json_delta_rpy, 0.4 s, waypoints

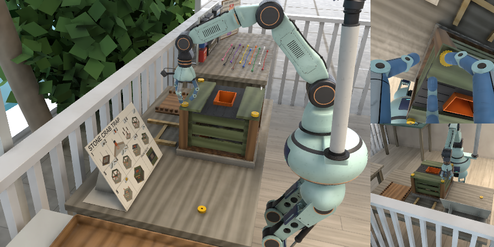R 545 43 314, -1 0 -100, -14 -99 0, 46, tips 0 -31 146, 27 15 146, -27 16 146. Base. Camera 164 1430 951, 23 -85 -47, -96 -27 3

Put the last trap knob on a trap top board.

{"arm": {"position": {"x": -20.4, "y": 108.6, "z": -10.0}, "rotation": {"roll": 0.4, "pitch": 0.0, "yaw": 36.8}, "grip": 0.33, "thumb": {"thumb_x": 0.0, "thumb_y": 0.3, "thumb_z": -0.1}, "index": {"index_x": 0.2, "index_y": -0.2, "index_z": 0.0}, "middle": {"middle_x": -0.2, "middle_y": 0.0, "middle_z": -0.1}}}
